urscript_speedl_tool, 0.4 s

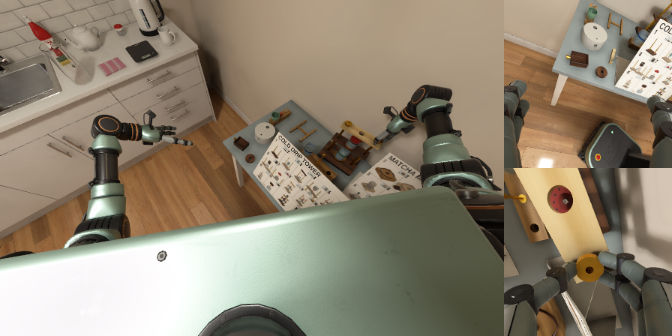R 572 625 435, 0 100 0, 88 0 47, 21, tips 0 -20 146, 12 19 146, -12 18 146. L -299 576 417, 65 67 37, 69 -31 -65, 126, tips 0 75 145, 12 -74 147, -12 -74 147. Base. Camera 891, 0 90 43, 100 0 0

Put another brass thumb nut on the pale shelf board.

speedl(in_tool([0.003, 0.001, 0.001, 0.00, -0.02, 2.15]), a=5) # right
rq_move(242) # right
set_thumb([0.000, 0.000, 0.000]) # right
set_index([0.000, 0.000, 0.000]) # right
set_middle([0.000, 0.000, 0.000]) # right
speedl(in_tool([0.000, 0.000, 0.000, 0.00, 0.00, 0.00]), a=5) # left
rq_move(0) # left
set_thumb([0.000, 0.000, 0.000]) # left
set_index([0.000, 0.000, 0.000]) # left
set_middle([0.000, 0.000, 0.000]) # left
set_base([0.000, 0.000, 0.000])
